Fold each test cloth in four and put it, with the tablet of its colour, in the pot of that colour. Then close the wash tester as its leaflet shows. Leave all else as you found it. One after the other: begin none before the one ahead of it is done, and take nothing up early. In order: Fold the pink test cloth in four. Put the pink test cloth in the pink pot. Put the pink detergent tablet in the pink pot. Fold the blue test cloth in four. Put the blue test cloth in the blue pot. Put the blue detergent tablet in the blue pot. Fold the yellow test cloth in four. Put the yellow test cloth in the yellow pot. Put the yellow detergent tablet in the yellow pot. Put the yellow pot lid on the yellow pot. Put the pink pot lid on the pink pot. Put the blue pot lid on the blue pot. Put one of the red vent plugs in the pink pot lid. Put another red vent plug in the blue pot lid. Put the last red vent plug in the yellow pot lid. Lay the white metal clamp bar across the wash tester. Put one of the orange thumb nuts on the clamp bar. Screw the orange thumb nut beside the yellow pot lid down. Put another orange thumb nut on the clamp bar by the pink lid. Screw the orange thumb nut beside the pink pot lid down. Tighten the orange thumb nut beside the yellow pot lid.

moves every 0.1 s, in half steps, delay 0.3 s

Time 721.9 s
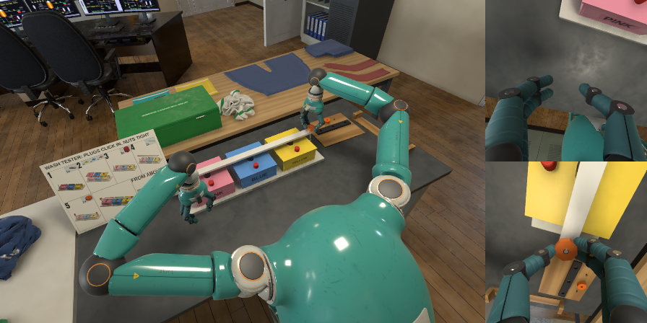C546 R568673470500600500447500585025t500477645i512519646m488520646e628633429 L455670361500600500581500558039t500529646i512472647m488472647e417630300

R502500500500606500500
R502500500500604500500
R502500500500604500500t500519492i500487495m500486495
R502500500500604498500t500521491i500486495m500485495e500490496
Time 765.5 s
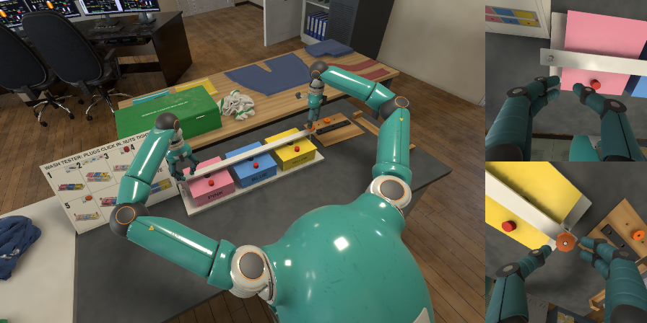C546 R569666470500600500537500593044t500469645i512530646m488530647e627630428 L439665400500600501589500546021t500520646i512481647m488481647e421629329

R506494506500466500500 L518500453
R506494508500466500500 L518502455498496500500t500502500i500498500m500498500
R508496510500466500500 L520504455498494500500
R507498512500466500500 L520504457500494500500t500502500i500498500m500498500
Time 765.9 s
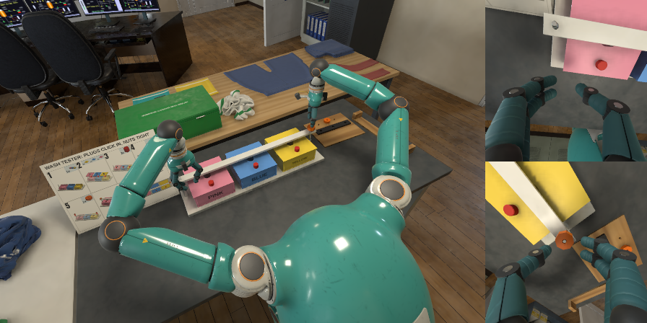C546 R569664471500600500511500599044t500469645i512530646m488530647e626630429 L444664388500600501587500550030t500524646i512477647m488477647e419628319

R509498512500466500500 L520506457500494498500
R509498512500466500500 L518508455t500502500i500498500m500498500
R511498515500466500500e500496498 L518510455498496500500
R511498515500466500500 L518510457498494500500t500501500i500499500m500499500
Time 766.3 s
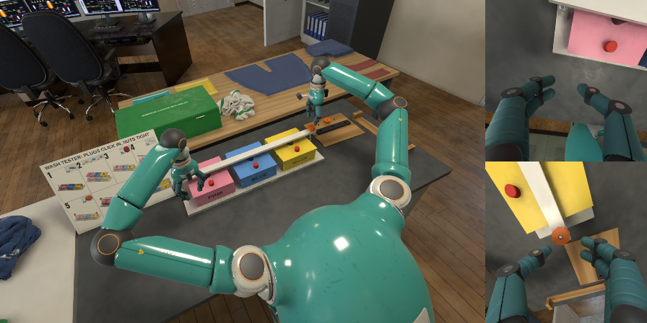C546 R571663473500600500485500599044t500469645i512530646m488530647e625631429 L448665378500600501585500553034t500526646i512475647m488475647e418628312

R511498515500470500500 L518510461500494500500i500499500m500499500
R509500512500474500500 L516512467
R506500510500482500500 L511508477500498498500
R504500506500490500500 L507504486
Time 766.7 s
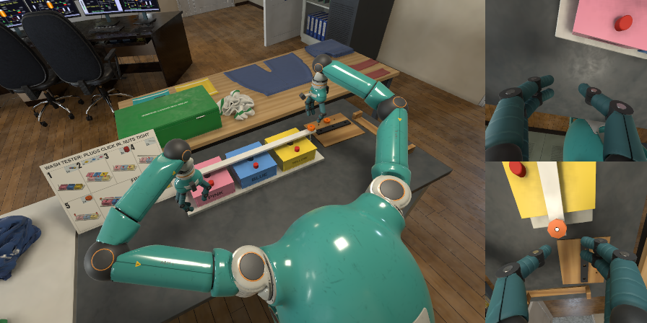C546 R573663476500600500460500592044t500469645i512530646m488530647e625630429 L452667368500600500583500556037t500528646i512473647m488473647e417629304

R502500502500494500500 L502502494498498500500
hold
hold
hold
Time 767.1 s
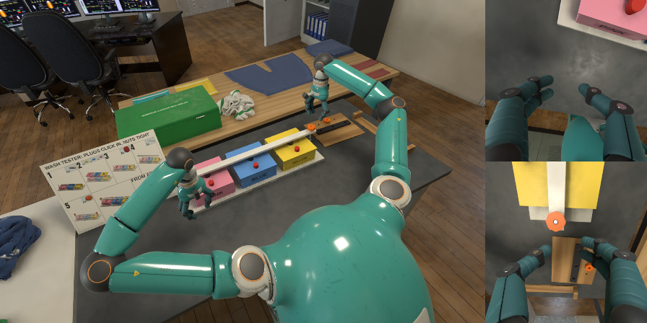C546 R574663478500600500450500586044t500469645i512530646m488530647e625631429 L454669364500600501582499558038t500528646i512473647m488473647e417629301

B500498500
B500494500
B500488500
B500482500
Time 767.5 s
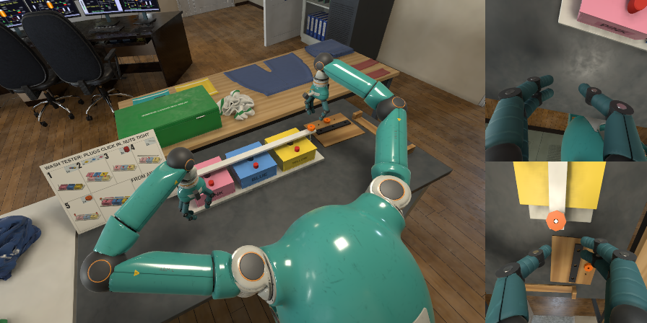C546 R575663478500600500449500586044t500469645i512530646m488530647e625631429 L454669364500600500581500558038t500528646i512473647m488473647e417629302

B500477500
B501472500
B501469500
B500466500
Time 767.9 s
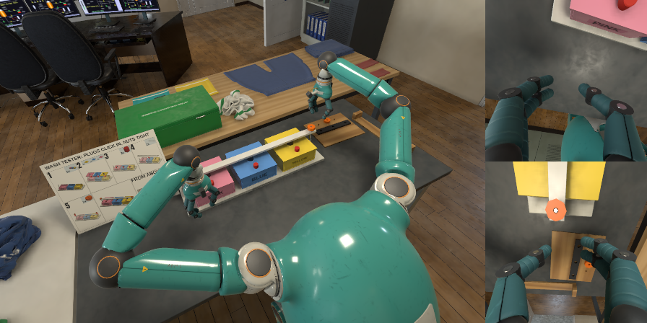C546 R581663481500600500449500586044t500469645i512530646m488530647e631631432 L461669367500600500581500558038t500528646i512473647m488473647e424629305

B500465500
B500465500
B501467499
B501469499
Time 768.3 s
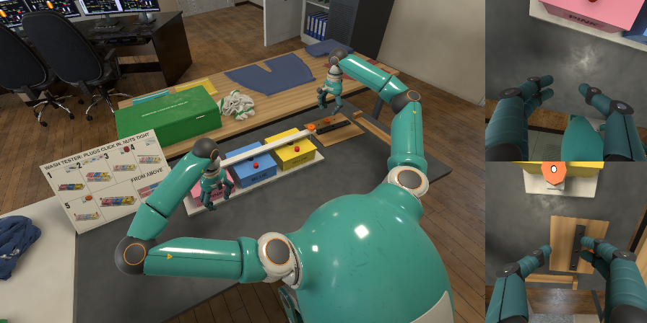C546 R594663487500600500449500586044t500469645i512530646m488530647e644631439 L474669373500600500581500558038t500528646i512473647m488473647e437629311

B500472500
B500476500
B500481500
B500487500
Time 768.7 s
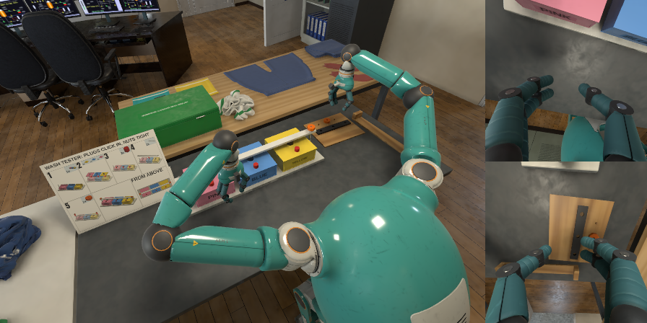C546 R607663494500600500449500586044t500469645i512530646m488530647e657631445 L486669380500600500581500558038t500528646i512473647m488473647e449629318

B500493500
hold
hold
R498500500
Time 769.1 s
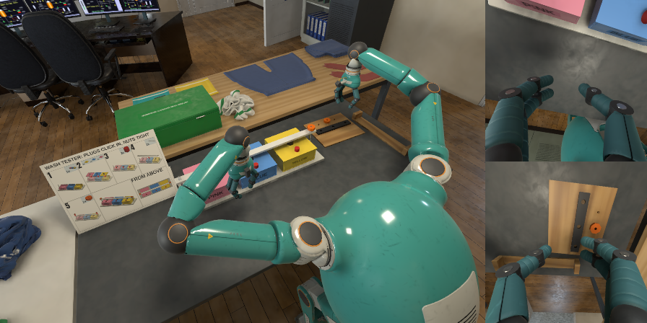C546 R613663496500600500449500586044t500469645i512530646m488530647e663631448 L492669383500600500581500558038t500528646i512473647m488473647e455629320

hold
hold
hold
hold
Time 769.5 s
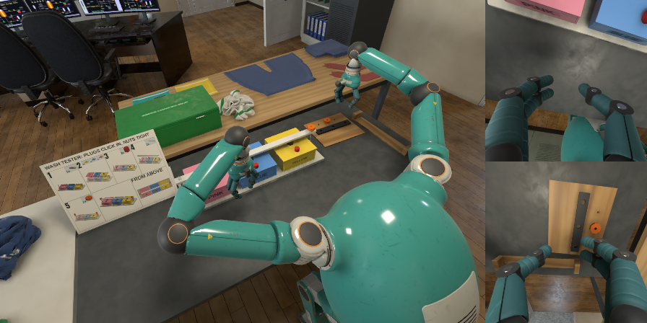C546 R612663496500600500449500586044t500469645i512530646m488530647e662631448 L492669382500600500581500558038t500528646i512473647m488473647e455629320

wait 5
R498500504500496500500
R498500508500492500500
R495502514500484500500
R491504518500476500500
